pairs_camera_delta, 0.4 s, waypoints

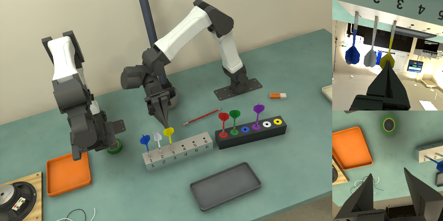R -214 101 936, 14 69 71, 95 -30 10, 75. L 3 58 971, 34 84 -42, 94 -32 13, 0. Camera 869, -13 -70 -70

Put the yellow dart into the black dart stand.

R: position x=+0 y=+0 z=+0 | L: position x=-7 y=-44 z=-42 rotation rx=+0.6 ry=+0.1 rz=-0.3
